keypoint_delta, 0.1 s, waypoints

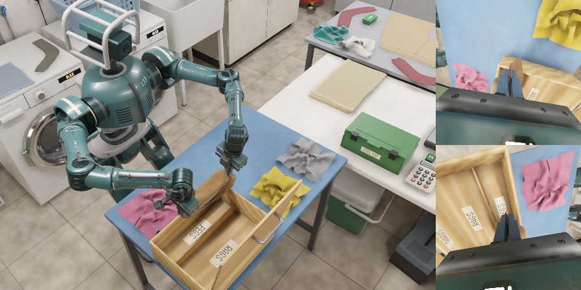R -162 1095 749, -12 99 13, -72 -17 67, 5. L 0 1096 932, -13 99 10, 73 17 -66, 4. Base. Camera 2084, -3 72 70, 100 4 0

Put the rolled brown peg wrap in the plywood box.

R499499502497499501504500495 L500500500496499504502500498 B500496500
